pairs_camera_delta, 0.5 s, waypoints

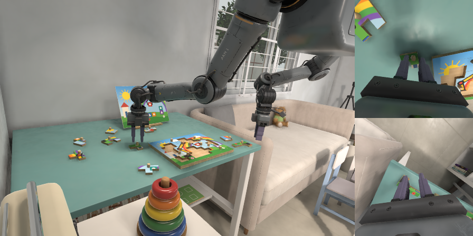R 406 94 1014, -8 96 27, -16 26 -95, 28. L -186 97 940, -7 96 28, 97 0 24, 28. Base. Camera 408, 8 -96 -27

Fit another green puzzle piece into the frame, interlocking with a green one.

R: position x=-1 y=+0 z=+1 rotation rx=-0.2 ry=-0.4 rz=-0.2 | L: position x=-2 y=+15 z=+4 rotation rx=+0.0 ry=+0.0 rz=+0.1 grip=-28 | base forward=+0 left=+0 turn_left=+0.0
